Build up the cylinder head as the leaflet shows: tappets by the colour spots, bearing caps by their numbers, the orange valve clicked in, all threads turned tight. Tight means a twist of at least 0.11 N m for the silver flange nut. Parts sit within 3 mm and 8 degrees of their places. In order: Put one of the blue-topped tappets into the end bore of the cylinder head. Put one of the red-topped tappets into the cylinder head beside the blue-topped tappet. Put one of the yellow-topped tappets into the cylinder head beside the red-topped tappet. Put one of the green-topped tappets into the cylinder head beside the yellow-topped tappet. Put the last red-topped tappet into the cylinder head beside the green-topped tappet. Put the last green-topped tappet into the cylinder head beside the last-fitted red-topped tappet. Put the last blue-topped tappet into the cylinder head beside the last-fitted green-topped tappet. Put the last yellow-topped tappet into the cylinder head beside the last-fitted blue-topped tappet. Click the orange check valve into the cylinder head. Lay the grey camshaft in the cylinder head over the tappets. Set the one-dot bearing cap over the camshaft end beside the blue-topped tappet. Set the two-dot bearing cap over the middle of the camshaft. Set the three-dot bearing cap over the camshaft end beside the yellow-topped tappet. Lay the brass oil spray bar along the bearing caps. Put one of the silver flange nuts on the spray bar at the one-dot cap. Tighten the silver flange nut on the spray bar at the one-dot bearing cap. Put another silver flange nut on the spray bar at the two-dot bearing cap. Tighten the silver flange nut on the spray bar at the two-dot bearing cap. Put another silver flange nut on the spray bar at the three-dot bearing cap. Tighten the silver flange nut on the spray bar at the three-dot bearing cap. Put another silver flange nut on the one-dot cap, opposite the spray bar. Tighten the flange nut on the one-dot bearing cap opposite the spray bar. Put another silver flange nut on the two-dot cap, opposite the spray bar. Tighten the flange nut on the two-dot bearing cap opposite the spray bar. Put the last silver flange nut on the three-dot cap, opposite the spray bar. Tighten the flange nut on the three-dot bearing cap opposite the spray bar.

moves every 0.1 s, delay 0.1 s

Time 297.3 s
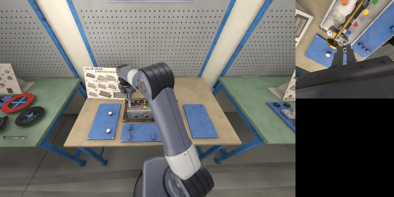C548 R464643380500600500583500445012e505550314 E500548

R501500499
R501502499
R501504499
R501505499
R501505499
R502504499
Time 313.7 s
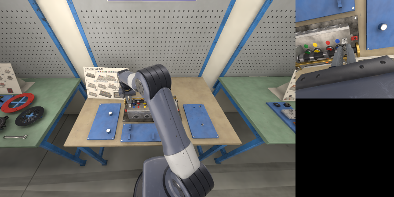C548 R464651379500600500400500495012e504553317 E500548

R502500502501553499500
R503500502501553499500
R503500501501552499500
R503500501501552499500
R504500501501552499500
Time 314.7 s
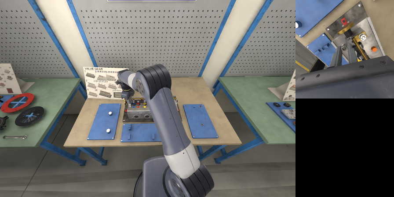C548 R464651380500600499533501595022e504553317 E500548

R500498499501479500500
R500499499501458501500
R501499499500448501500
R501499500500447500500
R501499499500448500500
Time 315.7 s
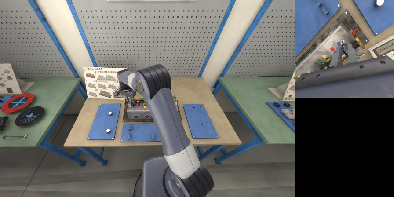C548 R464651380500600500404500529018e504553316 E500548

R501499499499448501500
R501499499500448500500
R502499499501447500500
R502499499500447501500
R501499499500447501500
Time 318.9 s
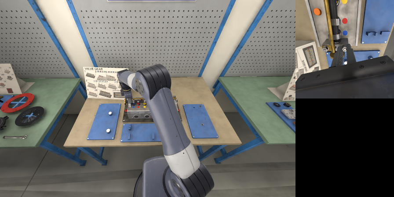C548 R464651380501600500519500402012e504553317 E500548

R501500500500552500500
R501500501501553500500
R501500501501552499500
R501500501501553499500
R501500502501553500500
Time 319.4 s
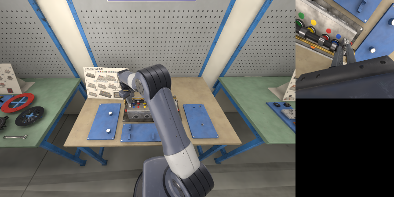C548 R464651380500600499427500431012e504553317 E500548

R502500502501553500500
R502500502501553500500
R502500502501553499500
R503500502501553499500
R503500502501553499500
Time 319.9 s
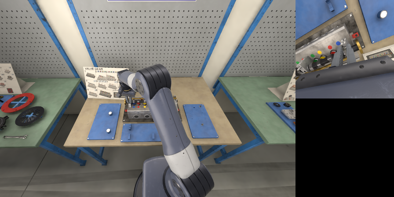C548 R464651379500600499403500525012e504553317 E500548

R503500502501553499500
R503500502500553499500
R504500501500553499500
R504500501501553499500
R504500501501552498500
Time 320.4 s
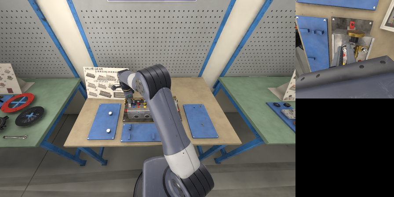C548 R464651380499600499470501595012e504553317 E500548

R504500500500549498510
R504500500500531499506
R503499500500507499500
R501498499500479500500
R500499499501457501500
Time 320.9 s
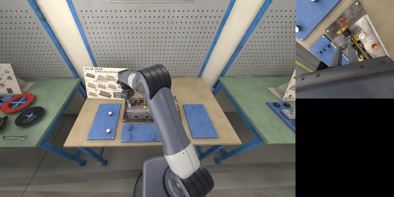C548 R464652380500600499534501594018e504553317 E500548

R501499499501449501500
R501499499500448500500
R501499499500447500500
R501499499500447501500
R501499499500447501500
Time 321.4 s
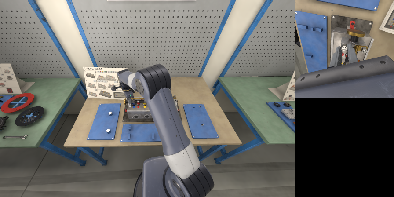C548 R464652380500600500446500584018e504553317 E500548

R502499500500448500500
R501499499500447500500
R501499499500447501500
R501499499500447501500
R501499499500447500500
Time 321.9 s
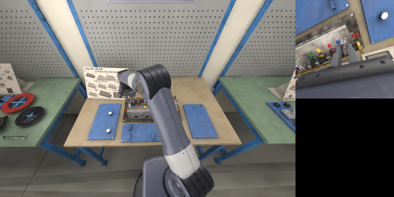C548 R464651380500600500400500500018e504553317 E500548

R501499499500447500500
R501499499500447501500
R502499499500447501500
R502499499500448500500
R501499500500447500500
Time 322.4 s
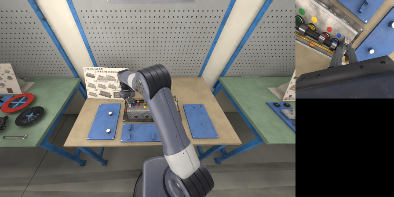C548 R464651380500600500447500415018e504553316 E500548

R500499499500448501500
R501499499500448501500
R502499499500448500500
R501499499500447500500
R501499499500447501500
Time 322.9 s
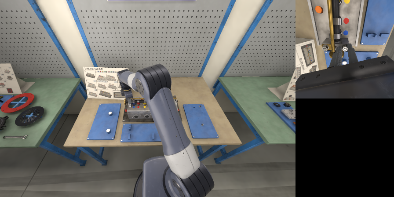C548 R464651380500600500543500410018e504553317 E500548

R501499499500448501500
R501499499500448501500
R501499499500447501500
R501499499500451501489
R501500499500470500500
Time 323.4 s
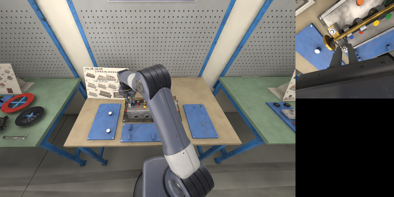C548 R464651380500600500599500488018e504553317 E500548

R503500499500489500500
hold
hold
R503500499500522499494
R503500499500544499500
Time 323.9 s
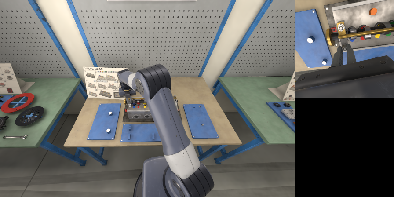C548 R464651380499600500599501516012e504553317 E500548

R502500499500552499500
R502500499500552499500
R502500499500551499500
R502500500500550499500
R502500500500550499500
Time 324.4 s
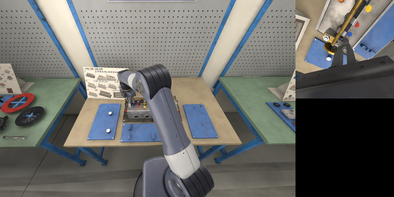C548 R464651380499600500573501432012e504553317 E500548

R502500500500551499500
R502500500500551499500
R502500500500550499500
R502500500500550499500
R502500500500551499500
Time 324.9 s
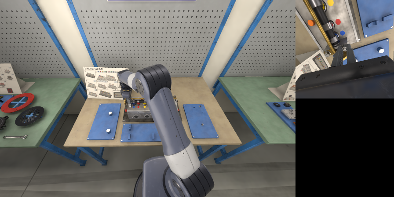C548 R464651380500600500487500401012e504553317 E500548

R502500501500551499500
R502500501500551499500
R502500501501550499500
R502500501501551499500
R502500501501551499500
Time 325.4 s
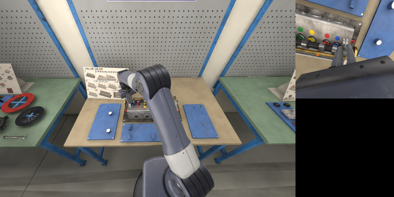C548 R464652380500600499411500455012e504553317 E500548

R502500501501551499500
R502500501501551499500
R503500501501550499500
R503500501501551499500
R503500501500551499500
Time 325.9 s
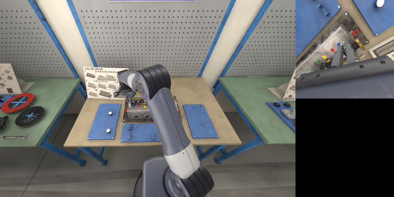C548 R464652380500600500412500548012e504553317 E500548

R503500501500550499500
R503500501500550499500
R503500501501545499500
R503500501501539499500
R503500500500533499500
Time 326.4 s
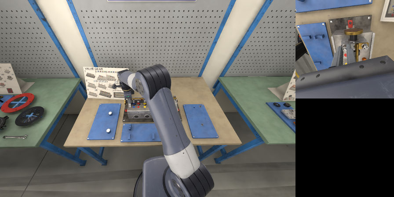C548 R464652380499600499486500599012e504553317 E500548

R503500500500527499500
R503500500500522499500
R503500500500517499500
R503500500500511499500
R503500500501507499500
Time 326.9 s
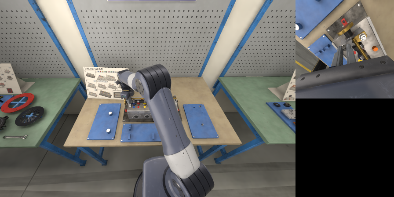C548 R464652380499600499533501594012e504553317 E500548

R503500500501505499500
R501499499500498500500
hold
hold
hold
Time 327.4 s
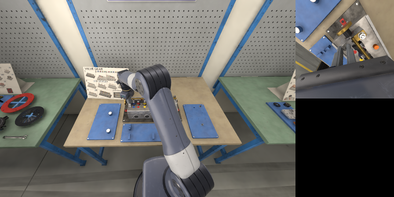C548 R464652380500600500537500593012e504553317 E500548

hold
R501499500500500500510
R501499500500500500503
R504494499500499500500
R508485497500498500500
R520482495500494501500
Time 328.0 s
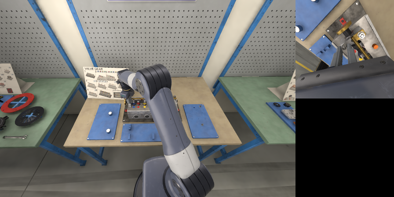C548 R465650380500600499535501594015e504553316 E500548

R536487493500488501500
R548494491500485500503
R552498490500484500500
R553499489500483500500
R553499489500483500500
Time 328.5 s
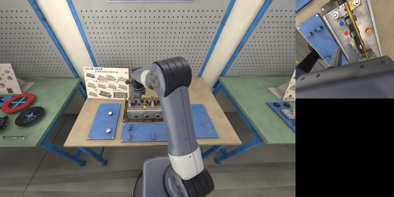C548 R487646376499600499512501599018e515544311 E500548

R553499489500483500500
R552499490500483500500
R552499490500483500500
R552499490500483500500
R553499490500483499503
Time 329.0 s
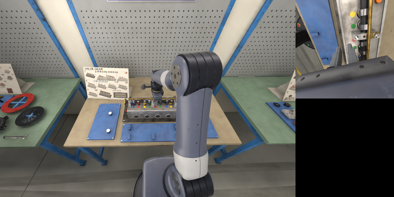C548 R515646371499600499479500598018e528537305 E500548

R552499490500483499500
R551500490500483500500
R552501490500483500500
R551505490500483500500
R550512490500484500500
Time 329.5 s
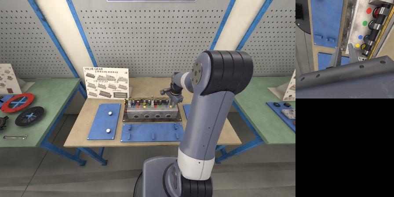C548 R544646366499600499449500586021e540534301 E500548

R548518491500485499500
R545523491500485499500
R544526492500485500503
R544527492501485500500
R544526492501486499500
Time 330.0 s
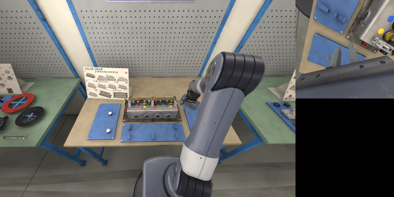C548 R570658362499600499426500567024e552538306 E500548

R543526491500486499500
R544526492500485500500
R544526492501486500500
R543526492501486499500
R541525492500486499500
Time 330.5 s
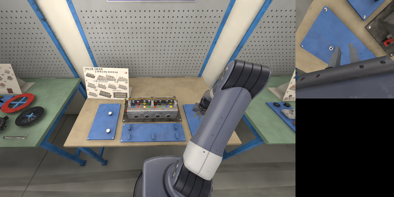C548 R594673357500600500411500545024e567547312 E500548

R535521493500488500500
R527516495500491500500
R516509497500495499500
R506503498
hold
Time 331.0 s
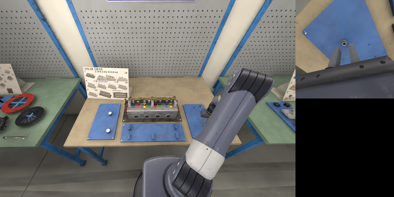C548 R609682355500600499404500529024e579556315 E500548

hold
hold
hold
R498500500
hold
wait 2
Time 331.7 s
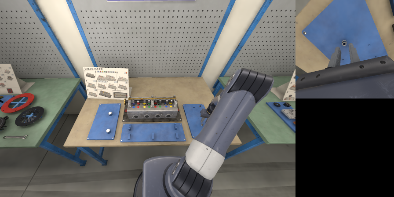C548 R609682355500600499404501529024e579556315 E500548

R500508499501502500500
R500517498501504500500
R500519498500504500500
R500516499
R500510500
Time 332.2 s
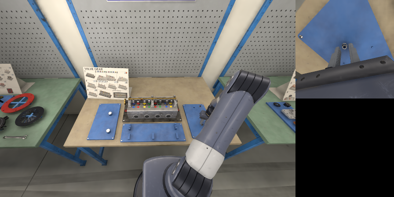C548 R609688355500600500406500533024e581559317 E500548

hold
hold
R500499499500500500476
hold
hold
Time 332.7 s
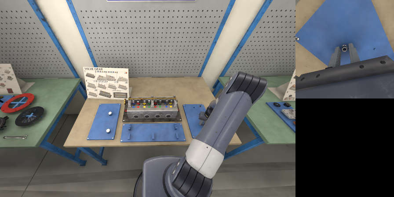C548 R609691355500600500406500533021e582561319 E500548

R499500500
hold
hold
R500500499
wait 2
R499488499
R496476500500497500500
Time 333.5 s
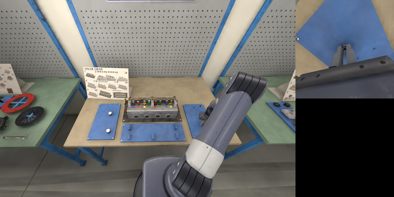C548 R609691355500600500406500533012e582561319 E500548

R486467503500489500500
R474465507500481500500
R463469510500473500500
R457475511500469501500
R456478511500467501500
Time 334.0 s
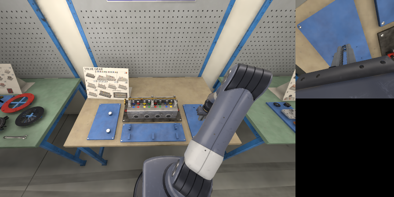C548 R598675358501600500400501506012e571550314 E500548

R455478511500466501500
R455478511500467501500
R455478511500467501500
R455478512501467501500
R456479512501467501500
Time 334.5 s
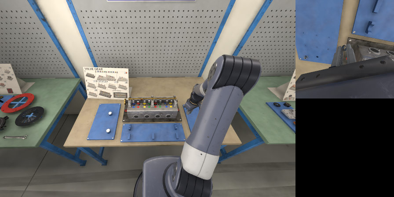C548 R573663364500600500416500445012e555541310 E500548

R456479511500467500500
R455479512500467500500
R455480512500467501500
R456481511500467501500
R456482511500467501500
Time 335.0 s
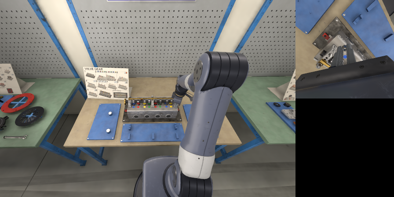C548 R548652371501600500465500406012e543538307 E500548

R456484511500467501500
R456488512500467501500
R456493512500467501500
R458496511500468501500
R460496510500470501500
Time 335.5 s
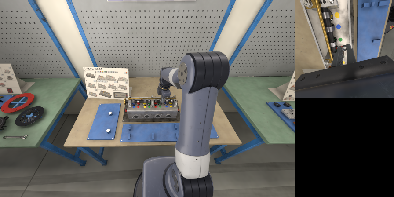C548 R523644377500600500528500404012e532538308 E500548

R468497508501476500500
R479497505501484500500
R490498503500492501500
hold
hold
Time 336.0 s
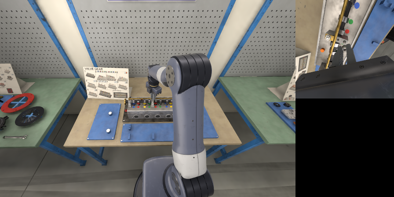C548 R508643381500600500563500422012e526541311 E500548

R501499499
hold
hold
hold
R502499498
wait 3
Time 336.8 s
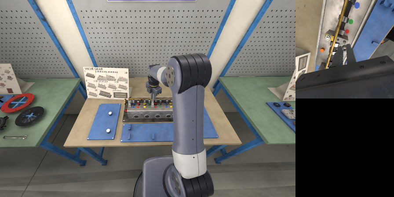C548 R509643381500600500563500422012e526541310 E500548

R501501500
R501503500
R501504499
R501504499
R501504499
R501505499
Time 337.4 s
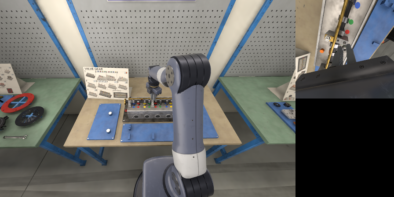C548 R509645381500600500563500422012e526541311 E500548

R501505499
R501504499500499500500
R501504499
R501504499
R501504499
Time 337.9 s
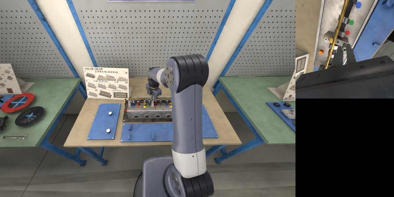C548 R509647381500600500563500423012e526542313 E500548

R501504499
R500505499
R500504499
R501504499
R501504499
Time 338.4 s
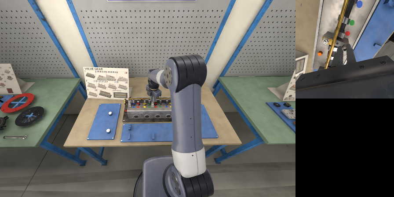C548 R509650381500600500563500423012e526543314 E500548

R501504499
hold
R501499499
hold
hold
